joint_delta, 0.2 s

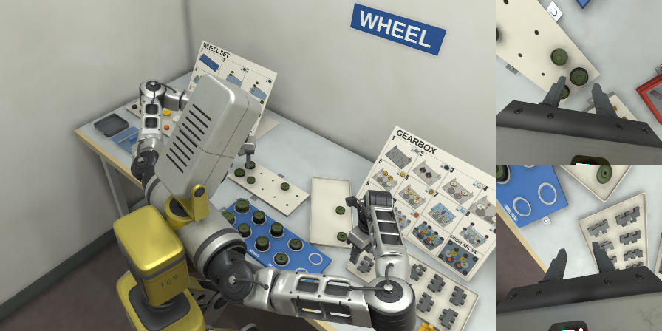R joints 124 56 -122 109 -74 82 -46, 416 -265 121, 0 0 -100, 100 5 0, 48. L joints 116 63 -122 115 97 -77 94, 393 281 63, 0 0 -100, -72 70 0, 51. Torso joints 321. Base. Camera -215 -588 1045, 44 59 -68, 80 -60 0

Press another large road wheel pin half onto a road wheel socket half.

L494499498502494507503500
